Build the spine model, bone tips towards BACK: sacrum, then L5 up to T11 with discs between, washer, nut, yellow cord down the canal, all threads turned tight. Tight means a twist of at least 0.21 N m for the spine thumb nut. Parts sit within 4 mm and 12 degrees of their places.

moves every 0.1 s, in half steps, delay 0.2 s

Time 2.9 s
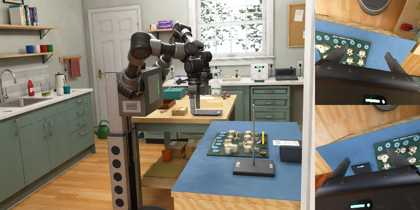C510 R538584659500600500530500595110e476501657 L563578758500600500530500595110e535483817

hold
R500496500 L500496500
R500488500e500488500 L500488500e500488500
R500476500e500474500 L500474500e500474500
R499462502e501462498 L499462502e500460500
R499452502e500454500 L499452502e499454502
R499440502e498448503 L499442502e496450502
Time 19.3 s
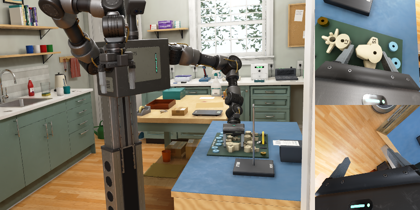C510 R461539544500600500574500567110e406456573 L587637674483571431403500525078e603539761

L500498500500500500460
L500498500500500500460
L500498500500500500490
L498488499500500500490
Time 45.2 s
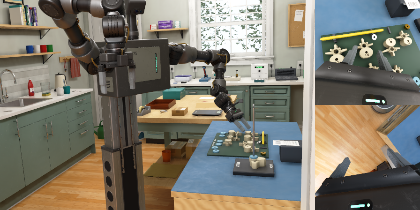C510 R461539544500600500574500567110e406456572 L615627716553571453434500425058e592528788

L512546489
L510538492
L504528498
hold
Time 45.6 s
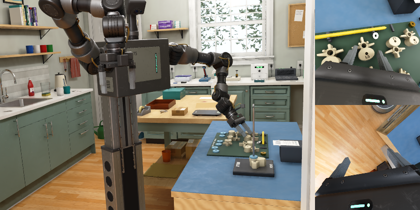C510 R461539544500600500574500567110e406456572 L617635713552571453434500425058e595534782

hold
hold
hold
L500500500
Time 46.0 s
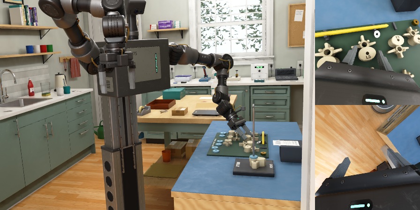C510 R461539544500600500574500567110e406456572 L617637713553571453434500425058e595535781

L500500500501500498460
L500500500501500498460
L500500500500500500460
L500500500500500500460
L500500500500500500490
L500500500500500500490
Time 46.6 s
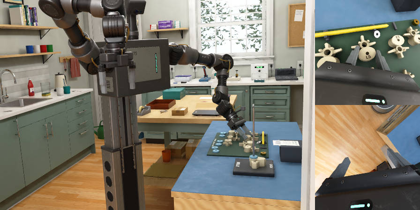C510 R461539544500600500574500567110e406456572 L617637713553571453434500425046e595536781

L498488499500500500490
L498468499
L495442481500504500500
L492418453498510499500
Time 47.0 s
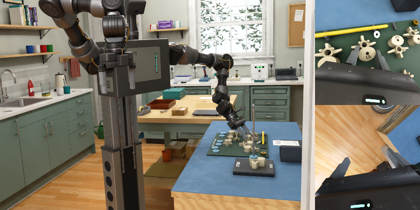C510 R461539544500600500574500567110e406456572 L617635713553571454434500425046e594534782

L486408421498516499500
L482410400499522502500
L481416390499524502500
L479418386500524500500
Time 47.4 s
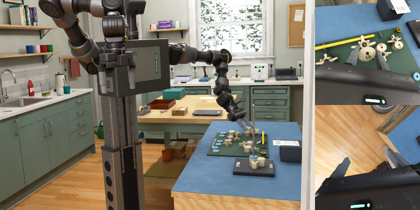C510 R460538544500600500574500567110e406456572 L614618700549570448427500431046e594528785

L478418387500524500500
L480416389500524500500
L479416390500524500500e542476429
L479416390502524501500e544468414
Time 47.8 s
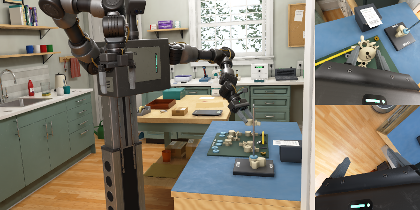C510 R461539544500600500574500567110e406456572 L610602678540570441417500444046e599525777

L480416391e543460393
L480414391502500501500e545450368
L481414394500486500500e541436344
L482410392501478498500
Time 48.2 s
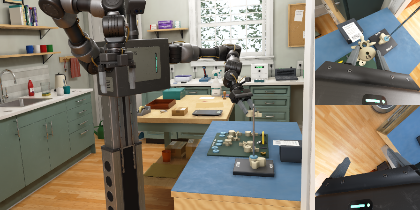C510 R461539544500600500574500567110e406456572 L606586658533571438412499453046e607518758

L484410393501476498500
L483410395501476498500
L482420397500478500500
L481442401500478500500e454416351
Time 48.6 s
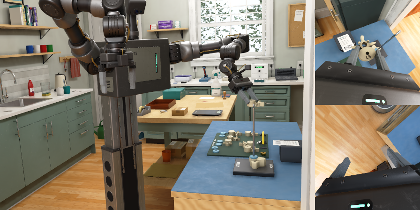C510 R461539544500600500574500567110e406456572 L603569637542570443419500441046e609502724

L484468405500478500500e445426362
L484488408500478500500e436438368
L486502421500482500500e441464390
L490512444500486500500e458488424
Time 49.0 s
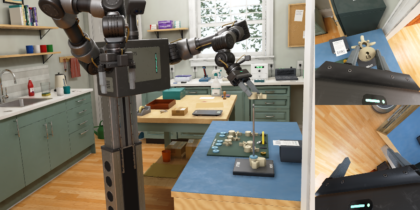C510 R461538544500600500574500567110e406456572 L599561618550571450429500430046e599487697

L495514471
L499510490
hold
hold
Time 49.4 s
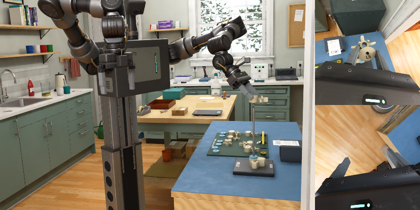C510 R460539544500600500574500567110e406456573 L597563610553571453434500425046e593486687

hold
hold
hold
L498498499
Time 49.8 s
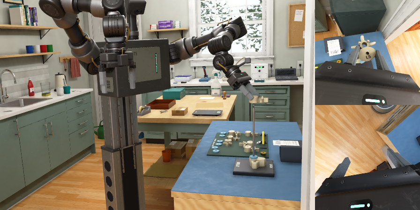C510 R461539544500600500574500567110e406456573 L598563610553571453433500425046e593486687

hold
hold
L500500500
hold
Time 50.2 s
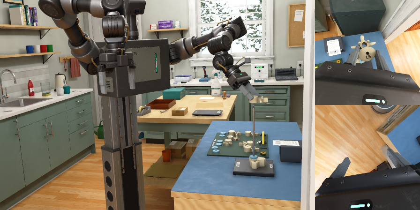C510 R461539544500600500574500567110e406456573 L597563610553571453433500425046e593486687

hold
L500502500
L499506502
L499510502
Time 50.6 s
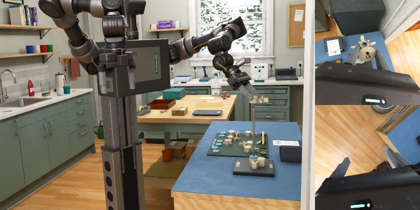C510 R461539544500600500574500567110e406456573 L597563610553571453433500425046e593486686

L499512502
L500512500
L500512500
L500512500
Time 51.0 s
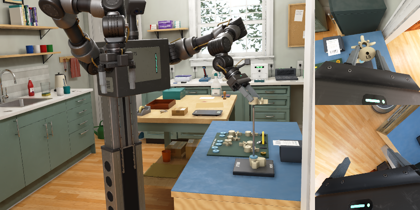C510 R461539544500600500574500567110e406456573 L597565610553571453433500425046e593488686

L500512500
L500512500
L499512502
L499512502
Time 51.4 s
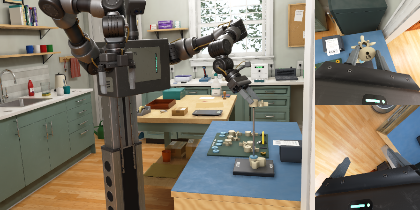C510 R461539544500600500574500567110e406456573 L597568610553571453433500425046e593490685

L499510502
L500508500
hold
L500500500
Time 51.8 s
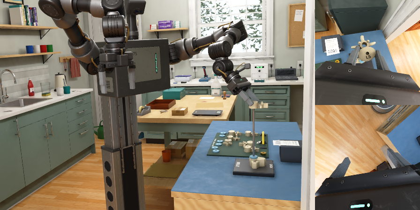C510 R460539544500600500574500567110e406456573 L597569610553570453433500425046e594491685

hold
hold
hold
hold
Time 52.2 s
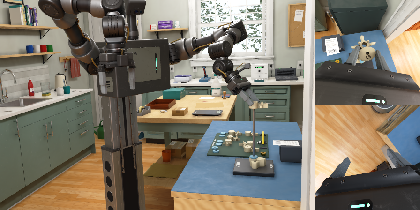C510 R461539544500600500574500567110e406456573 L597569610553571453433500425046e594491685

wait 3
L502502501500498500500
L502504501
L502508501
hold
L502500501500500500500
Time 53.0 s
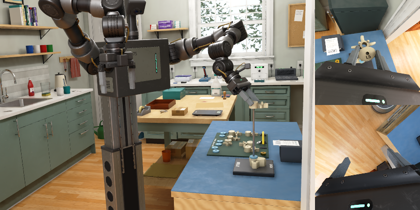C510 R460539544500600500574500567110e406456573 L597569610553570453434500425046e593491685

hold
hold
L500500500
hold
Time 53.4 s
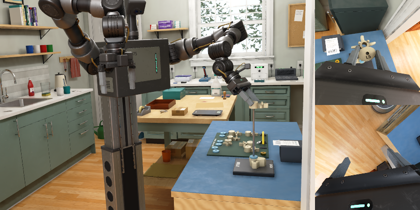C510 R461539544500600500574500567110e406456573 L598569610553570453434500425046e594491685

hold
hold
hold
L499498502502500501500
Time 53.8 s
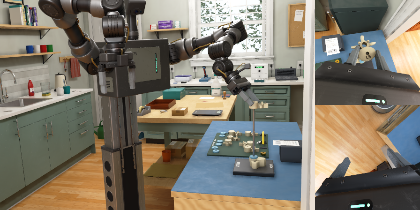C510 R461539544500600500574500567110e406456573 L598569610553570453434500425046e593491685

L499500502
L499504502
hold
hold
hold
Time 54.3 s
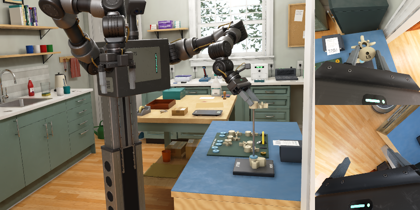C510 R461539544500600500574500567110e406456573 L597569610553571454434500425046e594491685

hold
hold
L501500503
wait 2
L501502503
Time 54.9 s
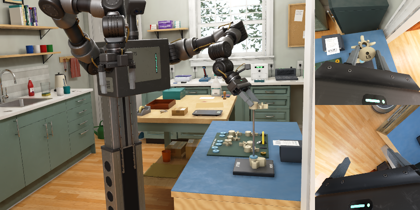C510 R461539544500600500574500567110e406456573 L598570610553571453434500425046e594491685

L501516503
L501538503
L499566502
L499588502
L499600502500500500500
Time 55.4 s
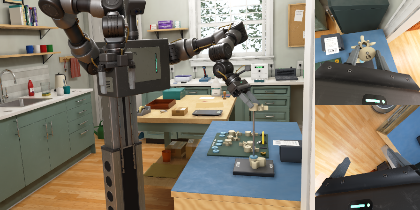C510 R460539544500600500574500567110e406456573 L598574610553571453434500425046e594496684

L499604502e503572488
L500604500e500572488
L499602502e496570491
L499602502e495572492
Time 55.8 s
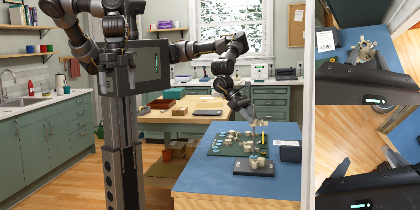C510 R461539544500600500574500567110e406456572 L598593610553571453434500425046e595510681

L500600500e493570493
L500592500e492566495
L500578500e492554495
L499556502e493544500
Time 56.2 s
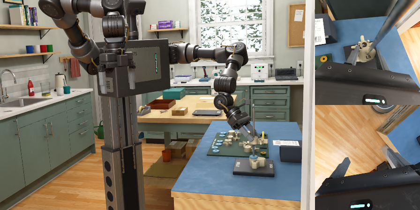C510 R461539544500600500574500567110e406456573 L598613610553571454434500425046e593524680

L499534502500500500512e500532507
L500514500e501516506
L500504500
hold
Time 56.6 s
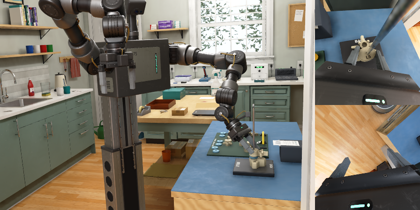C510 R461539544500600500574500567110e406456572 L598623610553571454434500425047e593530680

hold
hold
L489484510
L475468522
L456444541
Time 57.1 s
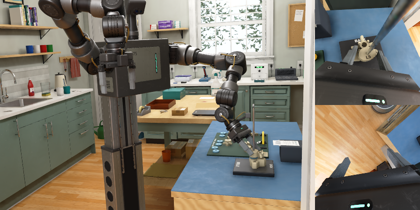C510 R461539544500600500574500567110e406456572 L597623611553571454434500425058e593530680

L448428557
L458428575500502500500e514464518
L481446592e523466531
L519478606500502500500e541480575
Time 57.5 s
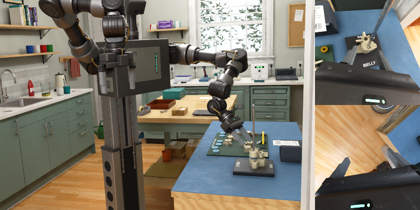C510 R461539544500600500574500567110e406456572 L588611621553571453433500425058e596525683

L548508612500504500487e556498626
L563526615e563512668
L563532615500504500500e550510689
L551530614500504500500e532518699
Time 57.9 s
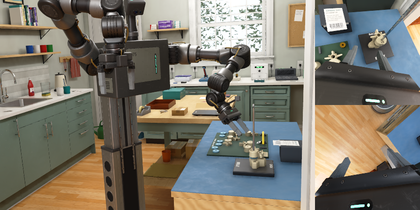C510 R460539544500600500574500567110e406457573 L595610641552571452432500427054e606523704

L537528615500506500500e510538711
L520526619e483564718
L511524627498504499500e461562707
L496522632498504499500e450546676
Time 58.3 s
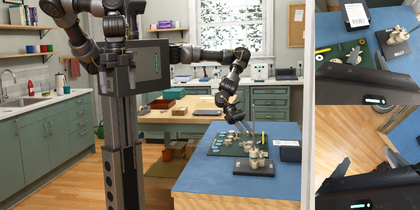C510 R461539544500600500574500567110e406456572 L603615660550571451430500428045e610527732

L483518630e444530647
L469518629498504499500
L463518628
L457518626
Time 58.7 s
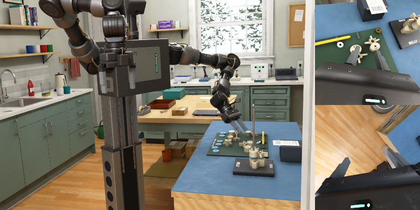C510 R461538544500600500574500567110e406456572 L600620689549571450429500430045e599537772

L457520626499502497500
L457522626499504497500
L459520627e462484557
L459520623
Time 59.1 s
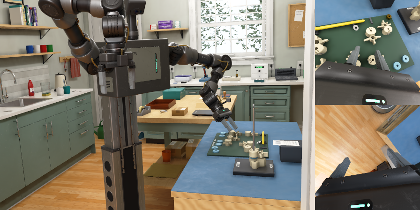C510 R460539544500600500574500567110e406456572 L594623710549571449428500431045e593536784

L458518620500502500500
L464516595
L476512570500502500500
L487508539
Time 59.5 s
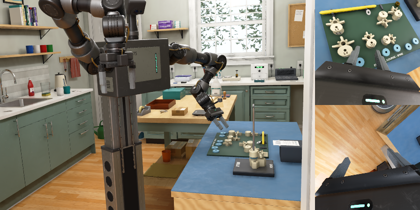C510 R461538544500600500574500567110e406456572 L586627734548571448427500432045e587533793

hold
Le494500506
hold
hold
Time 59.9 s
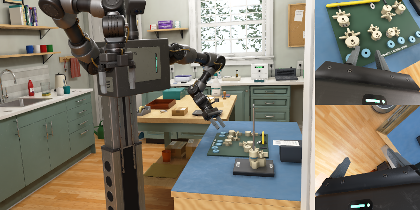C510 R461539544500600500574500567110e406456572 L584628741548570448426500433045e585533795

hold
L502516497
L507532493
L510544487
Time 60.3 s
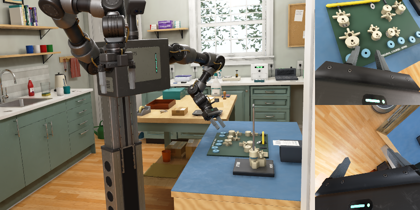C510 R460539544500600500574500567110e406456572 L584629741548571448426500433045e585533795

L512544489
L507538493
L502528497
hold
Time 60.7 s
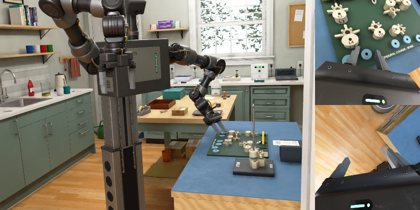C510 R461539544500600500574500567110e406456572 L585636739548570448426500433045e585539793

hold
hold
L500500500500500500460
L500500500500500500460
L500500500500500500460
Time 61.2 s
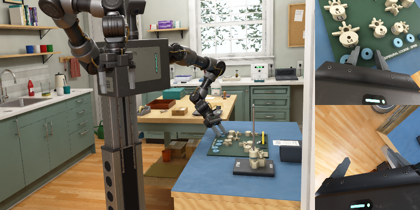C510 R461539544500600500574500567110e406456572 L585639739548571448426500433045e585542792

L500500500500500500466
L500496500
L501478498
L503454492
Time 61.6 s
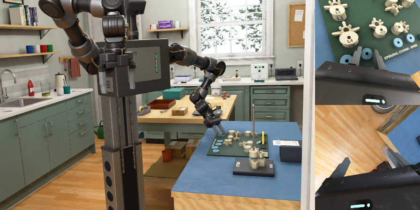C510 R461539544500600500574500567110e406456572 L586639739548571448426500433033e585542792

L511434464
L522426431
L532428400500498500500
L537434384
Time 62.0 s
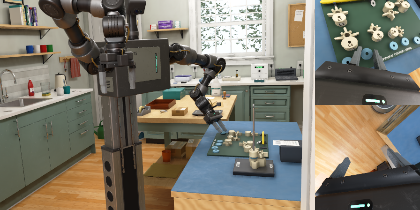C510 R461538544500600500574500567110e406456572 L587630735548571448426500432033e586533794

L539438376500498500500
L538440378499498502500
L536442381
L534442385
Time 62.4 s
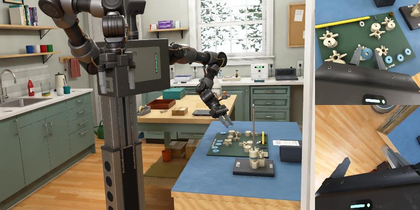C510 R461539544500600500574500567110e406456572 L594617712549571449427501431033e589531791

L532448395500498500500
L529452405e544494433
L526458413
L523456413502498501500
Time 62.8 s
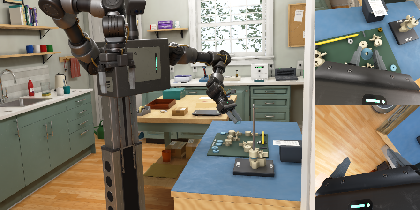C510 R461539544500600500574500567110e406456573 L600606690549570449428500430033e596531782

L522456412
L520450407
L518444396502496501500
L511434384
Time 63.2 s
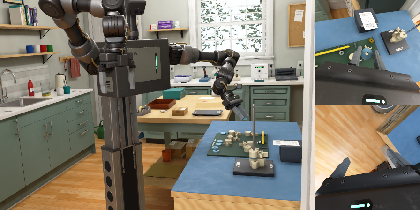C510 R461538544500600500574500567110e406456573 L604597673550570449429499430033e606527759

L502430379503494499500e516410307
L492428380e496382316
L482424381503494499500e473364328
L477424385e458380356
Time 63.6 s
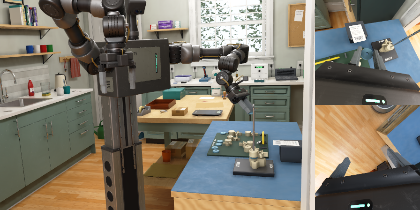C510 R461538544500600500574500567110e406456572 L606584650551570450430499428033e610511724

L474420387500496500500e444392374
L474426390500496500500e442414393
L476442395500496500500e445444407
L479464409
